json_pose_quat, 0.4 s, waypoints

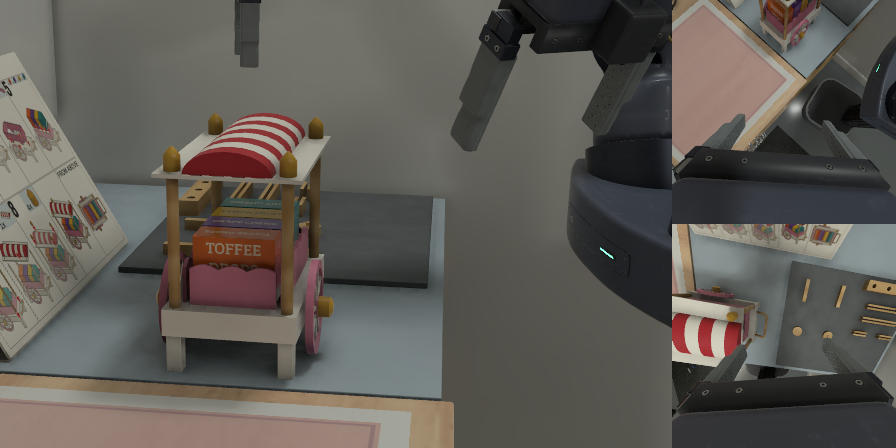R 563 -179 291, 2 0 -100, 8 -100 0, 110. L 356 404 315, 22 -41 -88, -88 -47 0, 110. Base. Camera 546 1111 444, -7 -96 -28, -100 7 2
{"right": {"position": [0.563, -0.179, 0.291], "rotation": [0.001, -0.999, -0.038, -0.008], "gripper": 0.110}, "left": {"position": [0.356, 0.404, 0.315], "rotation": [0.124, 0.833, -0.499, 0.206], "gripper": 0.110}, "base": [0.000, 0.000, 0.000]}

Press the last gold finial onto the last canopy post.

{"right": {"position": [0.532, -0.260, 0.285], "rotation": [-0.001, -0.999, -0.037, -0.006]}, "left": {"rotation": [0.123, 0.833, -0.499, 0.205]}}
